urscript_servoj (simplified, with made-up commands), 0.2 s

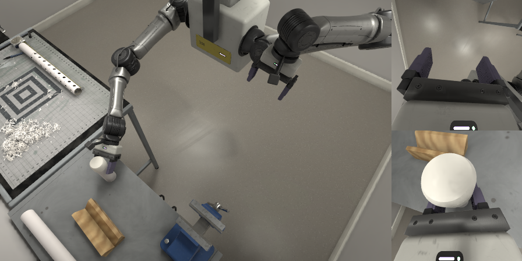R joints 76 7 -82 53 -140 35 42, 791 19 89, 79 33 -51, 39 -92 0, 50. L joints 20 123 14 116 -46 90 36, 313 386 431, 22 -11 -97, 8 -99 13, 94. Torso joints 412. Base. Camera 792 566 978, -36 -37 -86, -66 75 -4
right: servoj([1.3321, 0.1217, -1.4399, 0.9242, -2.4424, 0.6043, 0.7404])
right: rq_move(119)
left: servoj([0.3449, 2.1463, 0.2530, 2.0319, -0.7981, 1.5705, 0.6288])
left: rq_move(0)
set_torso([0.412])
set_base([0.000, 0.000, 0.0000])

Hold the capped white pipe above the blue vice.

right: servoj([1.3319, 0.1213, -1.4397, 0.9248, -2.4434, 0.6050, 0.7414])
right: rq_move(153)
